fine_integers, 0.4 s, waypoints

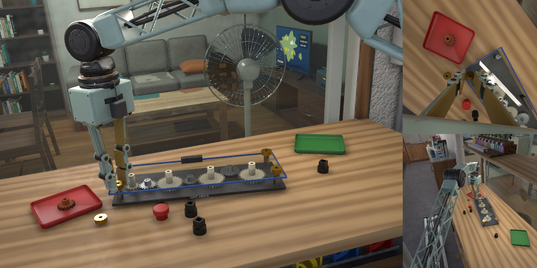R 635 833 71, 0 0 -100, 62 -79 0, 27. Base. Camera -226 816 495, 91 -22 -36, -26 -96 -7
63478,83317,7064,29672,10234,-29,2669,0,0,0

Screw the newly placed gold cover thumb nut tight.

63462,83326,7132,31393,-80,-15,0,1,-63,-2
